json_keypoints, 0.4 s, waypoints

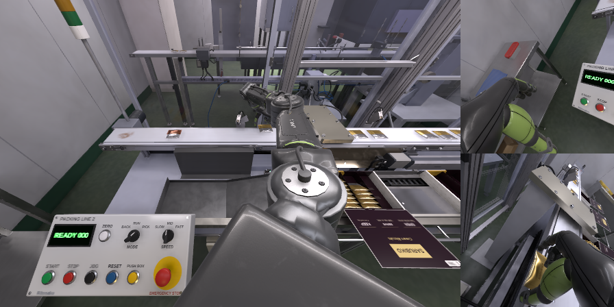R 311 -769 136, -1 -2 -100, -80 -60 2, 56, tips 15 -2 124, 15 95 125, 6 43 74, -10 40 66, -21 39 60. L 450 252 360, 0 0 -100, -100 0 0, 96, tips 15 12 123, 21 -106 124, 4 -106 125, -13 -107 122, -28 -104 102. Base. Head -56 45. Camera 68 -69 626, 40 -58 -71, -83 -56 0
{"right": {"points": [312.6, -766.5, 256.1, 341.2, -745.9, 135.3, 280.5, -791.1, 137.0], "thumb": [14.9, -1.6, 124.0], "index": [15.1, 94.8, 125.3], "middle": [6.2, 43.4, 74.0], "ring": [-9.5, 40.5, 66.1], "little": [-21.0, 39.3, 59.5]}, "left": {"points": [450.2, 252.3, 479.8, 391.9, 252.4, 360.0, 507.9, 252.3, 359.7], "thumb": [15.1, 12.0, 123.1], "index": [21.1, -105.7, 124.2], "middle": [4.0, -106.2, 125.3], "ring": [-12.5, -106.9, 121.5], "little": [-28.1, -104.4, 102.2]}, "base": [0.0, 0.0, 0.000], "head": [-0.976, 0.785]}

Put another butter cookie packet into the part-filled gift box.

{"right": {"points": [312.2, -765.9, 256.1, 337.4, -748.0, 135.4, 283.7, -787.9, 136.8], "thumb": [14.9, 6.0, 125.1], "index": [15.1, 88.4, 126.4], "middle": [6.2, 43.4, 72.0], "ring": [-9.5, 40.5, 64.1], "little": [-21.0, 39.3, 57.5]}, "left": {"points": [450.0, 252.4, 479.9, 391.8, 252.4, 360.0, 507.8, 252.3, 359.8]}, "head": [-0.973, 0.785]}
